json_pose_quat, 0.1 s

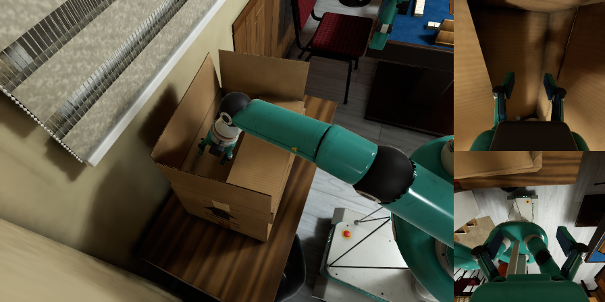R 423 -117 613, 0 0 -100, 0 -100 0, 96. L 731 151 348, 37 3 -93, 93 8 37, 56. Camera 466 476 988, 30 -46 -83, -90 -41 -10
{"right": {"position": [0.423, -0.117, 0.613], "rotation": [0.000, 1.000, 0.000, 0.000], "gripper": 0.096}, "left": {"position": [0.731, 0.151, 0.348], "rotation": [0.127, 0.665, 0.722, 0.140], "gripper": 0.056}}

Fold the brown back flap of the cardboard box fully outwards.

{"left": {"position": [0.737, 0.152, 0.310], "gripper": 0.068}}
